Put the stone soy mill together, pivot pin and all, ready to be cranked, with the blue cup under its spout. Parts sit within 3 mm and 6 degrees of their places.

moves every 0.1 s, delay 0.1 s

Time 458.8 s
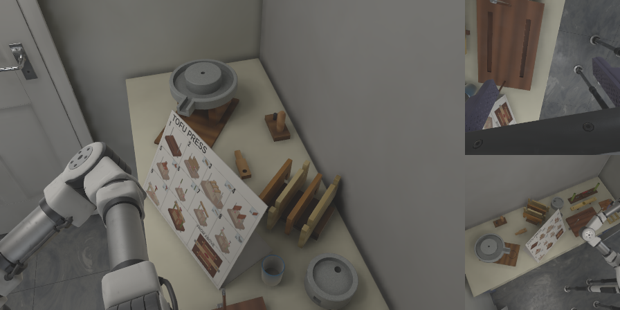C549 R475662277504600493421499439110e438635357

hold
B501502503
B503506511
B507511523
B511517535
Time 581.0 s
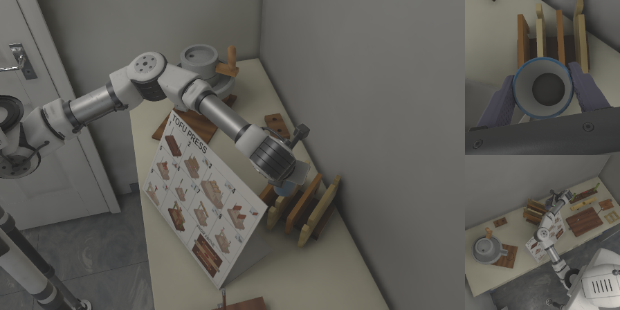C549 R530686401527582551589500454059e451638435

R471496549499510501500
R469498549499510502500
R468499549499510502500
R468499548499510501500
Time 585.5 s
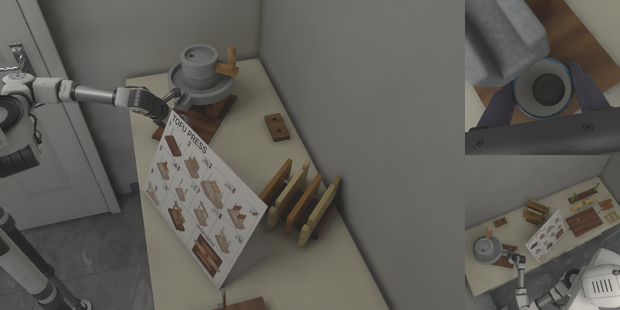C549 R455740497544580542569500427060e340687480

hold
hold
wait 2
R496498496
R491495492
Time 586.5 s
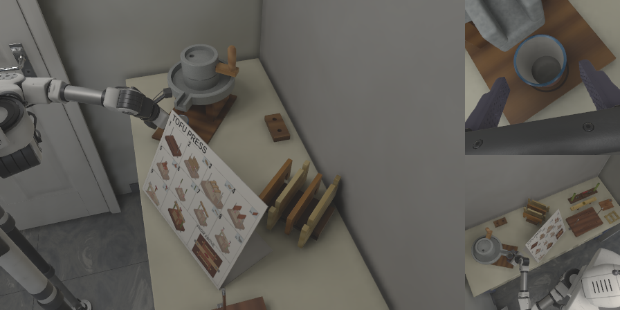C549 R448734491544580542569500427082e334685478

R487453494e488467500
R490456498e491473499
R494467499e495481499
R497479500
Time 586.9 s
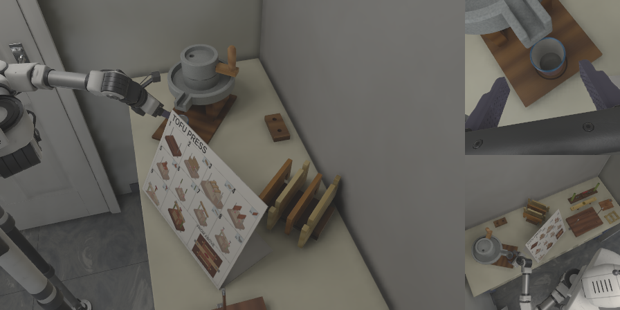C549 R443715488544580542569500427082e328674477

R499491500
hold
hold
hold
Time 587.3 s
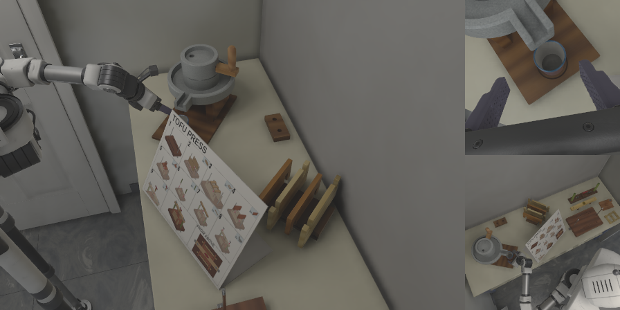C549 R442712488544580542569500427082e328671477

hold
hold
hold
hold
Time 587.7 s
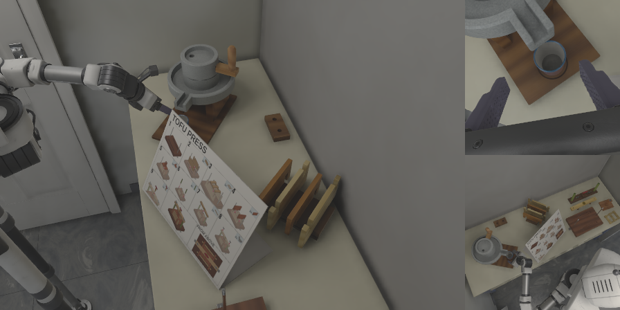C549 R442712488544580542569500427082e328671477

hold
hold
hold
hold
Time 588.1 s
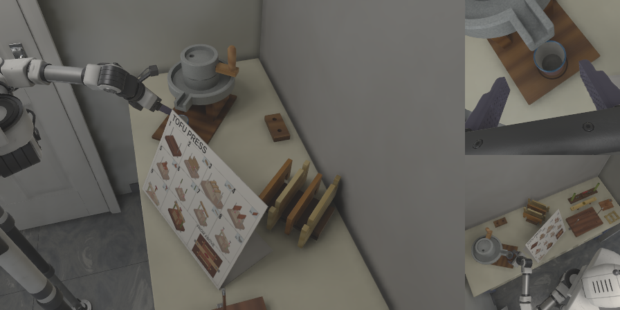C549 R442712488544580542569500427082e328671477

done
